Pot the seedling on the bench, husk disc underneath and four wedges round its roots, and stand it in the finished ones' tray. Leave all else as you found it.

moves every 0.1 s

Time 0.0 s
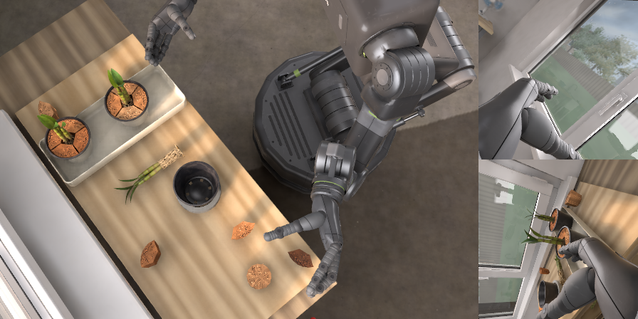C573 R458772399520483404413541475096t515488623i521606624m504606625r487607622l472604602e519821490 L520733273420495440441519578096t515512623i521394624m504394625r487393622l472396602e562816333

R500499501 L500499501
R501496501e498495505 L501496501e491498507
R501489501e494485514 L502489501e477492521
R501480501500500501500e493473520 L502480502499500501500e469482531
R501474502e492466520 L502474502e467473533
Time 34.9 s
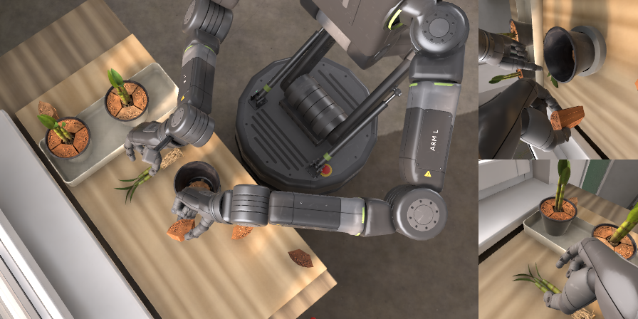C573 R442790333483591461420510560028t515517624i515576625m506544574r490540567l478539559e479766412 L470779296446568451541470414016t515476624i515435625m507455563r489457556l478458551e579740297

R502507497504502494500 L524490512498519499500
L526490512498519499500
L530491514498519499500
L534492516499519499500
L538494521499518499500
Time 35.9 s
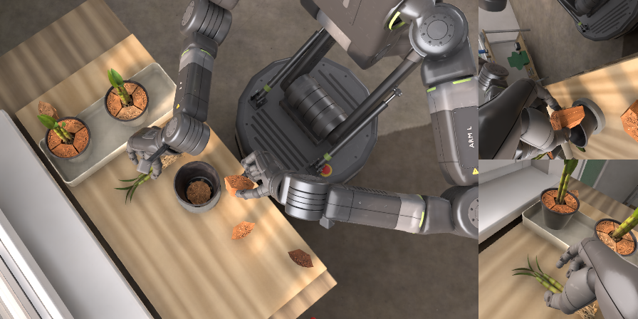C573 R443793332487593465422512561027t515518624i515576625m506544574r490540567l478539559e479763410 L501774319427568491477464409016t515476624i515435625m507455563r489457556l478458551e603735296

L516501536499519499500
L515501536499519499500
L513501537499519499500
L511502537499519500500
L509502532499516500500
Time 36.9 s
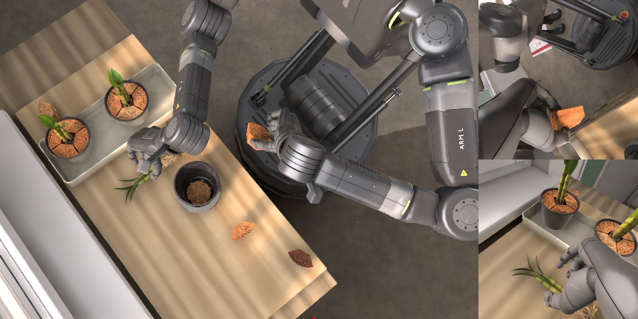C573 R443793332487593465422512561027t515518624i515576625m506544574r490540567l478539559e479763410 L510776345431569523439463430016t515475624i515434625m507455563r489457556l478458551e598738296

R500507501500498500500e496500503
R500515501500496500500e493501507
R499518501500496501500e492500507
R500517500e493498504
R500515500500499500500e496498502
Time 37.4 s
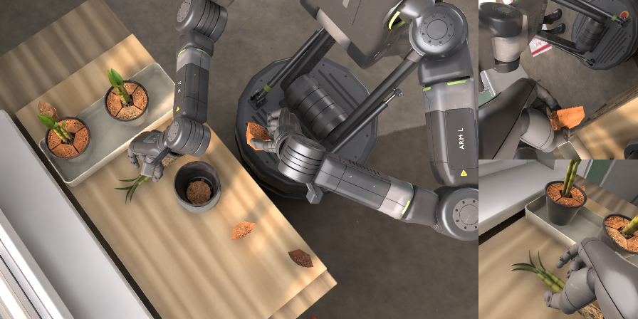C573 R443800332488593464419511558027t515518624i515576625m506544574r490540567l478539559e476763412 L510776345431569523439463430015t514475624i515434625m507455563r489457556l478458551e598738296

R500512500e498499501
R500506501e499499500
R500501501
R500499501
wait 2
Rt500505500i500495500
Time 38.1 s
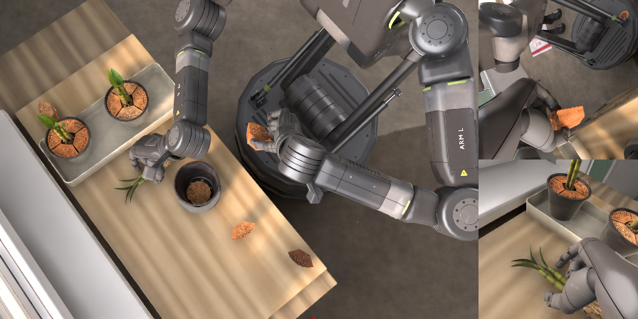C573 R443803331488593465419512558027t515518624i515576625m506544574r490540567l478539559e475763412 L510776345431569523439463430015t514475624i515434625m507455563r489457556l478458551e598738296

hold
Ri500495500
Rt500503500i500495500
Rt500503500i500495500
Rt500503500i500495500
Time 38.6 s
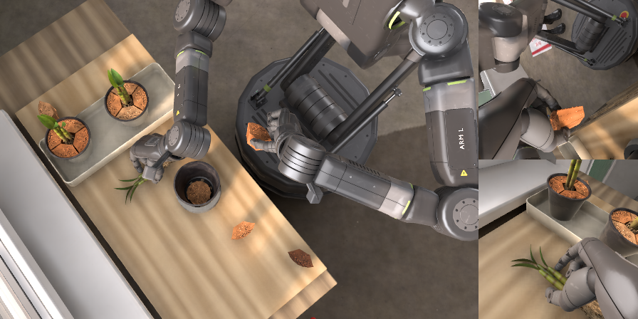C573 R443803331488593465419512558017t515523624i515568625m506543574r490540567l478539559e475763412 L510776345431569523439463430015t514475624i515434625m507455563r489457556l478458551e598738296

Rt500504500i500495500
Rt500504500i500495500
Rt500504500i500495500
Rt499504500i500494500
Rt500504500i501494500
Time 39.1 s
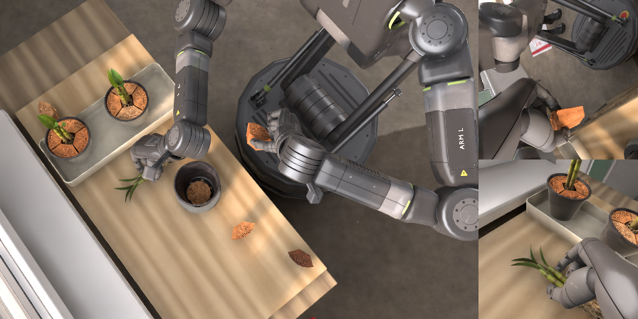C573 R443803331488593465419512558008t515529624i516561626m506543574r490540567l478539559e475763412 L510776345431569523439463430015t514475624i515434625m507455563r489457556l478458551e598738296

Rt500504500i501494500
Ri501496498r500500499
Rt501507498i501493497m500500497r500500497l501501498
hold
Rt500506498i500494499m500500497r500500497l501500497
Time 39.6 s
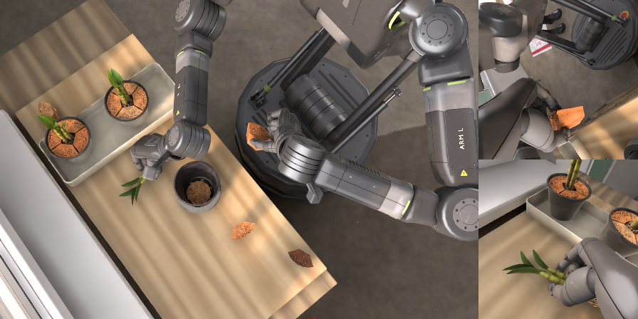C573 R443803331488593465419512558001t516534624i517555624m506544572r490540564l479540558e475763412 L510776345431569523439463430015t514475624i515434625m507455563r489457556l478458551e598738296

Rm500500497r500500497l500500498 Lt502490498
Ri501495499m500500497r500500497l500500498
Rt500503500m500500497r500500497l500500498
R500496502499500500500m500500497r500500497l500501498
R500484502496501502500m500500497l500501498e490496504
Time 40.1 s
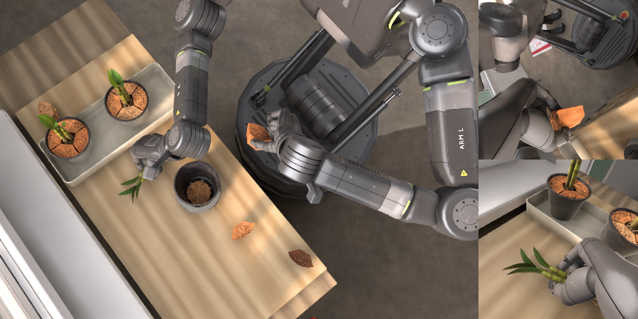C573 R443803331488593464419512557000t515536623i517551624m506544567r490540560l479540554e475763412 L510776345431569523439463430016t515475624i515434625m507455563r489457556l478458551e598738296

R501471502493501505500t500504499i500497499m500500497r500501498e481489508
R501459502491501507500t501504499m500501498l500501499e479486509
R502454503490501507500r500501499e483489509
R503456504489497506500r500501499e485495512
R504460505489492505500e485498517
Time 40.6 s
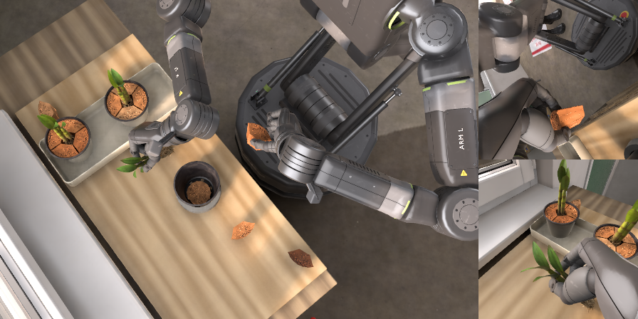C573 R443783332479584450418512556000t516538623i517550624m506545564r490541558l478541552e466758417 L510776345431569523439463430016t515475624i515434625m507455563r489457556l478458551e598738296

R506467507490488504500i500497499r499501499e485500521
R507475507491485503500t500501500i500499500r499501500
R507482507492483502500i500498500m500500501
R507485506493482501500t499500500i500499500r500500501l501499501
R508487506494482501500t500501500m500499502r500499502
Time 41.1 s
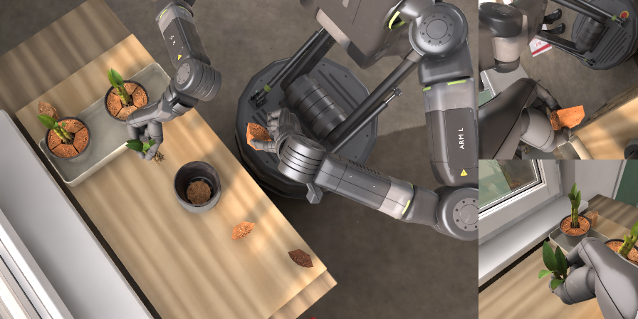C573 R447771334491574433406515529000t515537623i517550624m506545565r490542558l478541553e459759430 L510776345431569523439463430016t515475624i515434625m507455563r489457556l478458551e598738296

R508487506494483501500m500499502l501499502
R507487506494483501500
R507487506494482501500m500500501r500500501
R507487505493482501500m500500501
R508486503493482501500 Lt500490498
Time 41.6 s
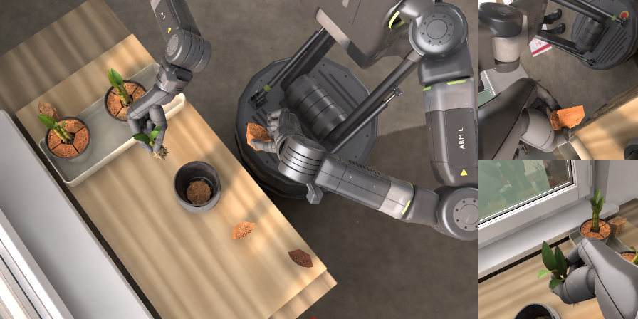C573 R452764336512566426401514497000t515537624i517551624m506544567r490541560l479540555e454760443 L510776345431569523439463430016t515475624i515434625m507455563r489457556l478458551e598738296

R508483501493482502500
R508482498494483502500
R510480491493483501500
R514479484493483501500
R521486479493483501500
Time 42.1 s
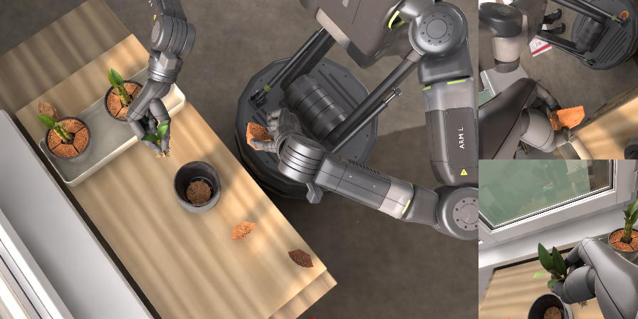C573 R458755332534558426407509465000t515537624i517551624m506544568r490541560l479540555e451757447 L510776345431569523439463430016t515475624i515434625m507455563r489457556l478458551e598738296

R527495476492483501500
R532503476491484501500e507506489
R533508479492485501500
R528508484493488500500t500502500i500498500
R520506489495491500500t500503499i500497499
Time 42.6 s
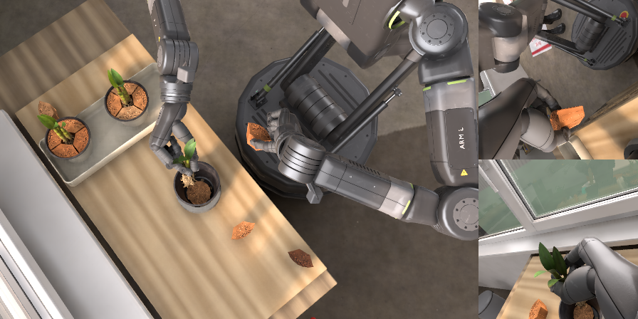C573 R474756320553549431420501440000t515537624i517551625m506544568r490541560l479540555e454760442 L510776345431569523439463430016t515475624i515434625m507455563r489457556l478458551e598738296

R511503495m500500499r500500499l500500499
R504500500i500498499
R501499502499500500500t500502500l501500500
Rm500500501r500500501l501500501
hold
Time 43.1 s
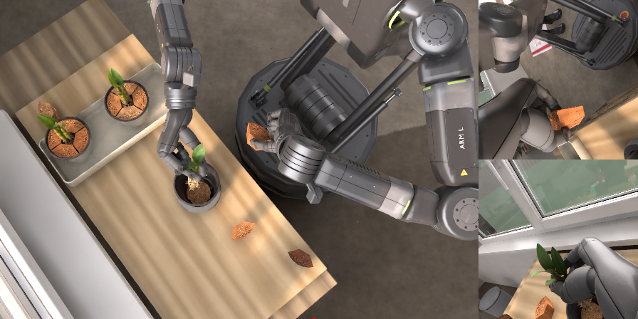C573 R477757319556547432423500437000t515538624i517550624m506544567r490541560l479540554e455761441 L510776345431569523439463430016t515475624i515434625m507455563r489457556l478458551e598738296

R500505502501500500500
R500518503502500499500
R501527503503500498500
R501530503
R501528502501500499500e505509505
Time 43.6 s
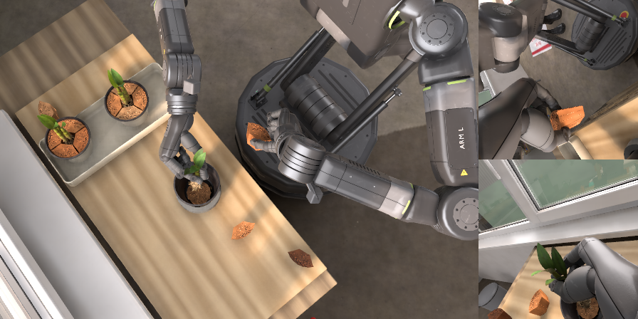C573 R477767319557548433423503437000t515538624i517550624m506544568r490541560l479540555e458764442 L510776345431569523439463430016t515475624i515434625m507455563r489457556l478458551e598738296

R501527502
R500522501
R500517501
R499510500502500499500
R496503497506500496500
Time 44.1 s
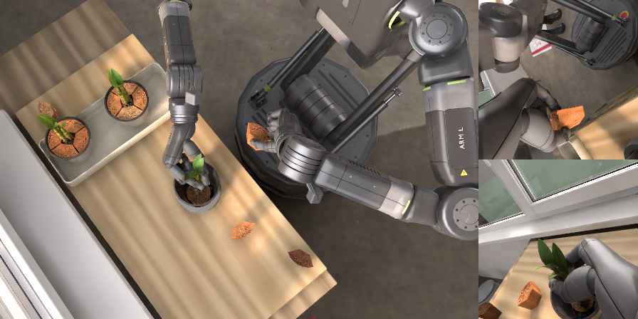C573 R477778319557549434423505437000t515538624i517550624m506544568r490541560l479540555e460768444 L510776345431569523439463430016t515475624i515434625m507455563r489457556l478458551e598738296

R493499493509500493500
R490498490511500490500t500504500i500500501m500500506r500499506l500499505
R489499489512500490500
R490500490511500491500t500504500m500500505
R493500493509500493500t500502499i500497499r500500501
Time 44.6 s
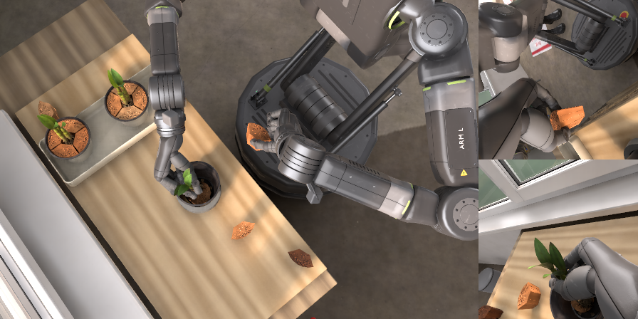C573 R473778314565551444426529440000t515539625i517552626m506544573r490540566l479539560e456759435 L510776345431569523440463430016t515475624i515434625m507455563r489457556l478458551e598738296

R496499497506500495500t500506498i501492498m500500499r500500498l500500498e497490490
R498499499t501507497m500500497r500500497l501500497e498493495
R499499500501500499500t501507498r500500497
Ri501496499m500500497r500500497l501500497
Rm500500497r500500497
